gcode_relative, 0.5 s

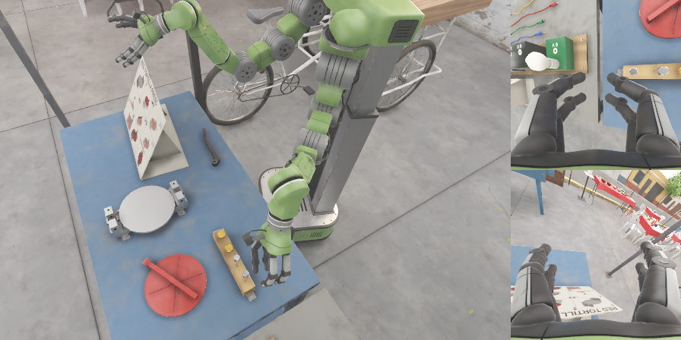R 754 -45 1227, 93 -3 -35, 15 -88 46, 126, tips 18 -74 147, 18 74 147, -18 74 147, -18 -74 147. L 353 700 1003, 20 46 -86, 32 -87 -38, 30, tips 18 23 147, 18 -23 147, -18 -23 147, -18 23 147. Base. Camera 444 951 1768, -11 -61 -79, -99 12 4

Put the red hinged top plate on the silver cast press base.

T1 G91 G1 X-0.1 Y0.0 Z0.1
T2 G91 G1 X0.1 Y-0.1 Z0.2 A0.0 B0.0 C0.0 S30.6
M100 (base) 42.0 81.9 -6.8
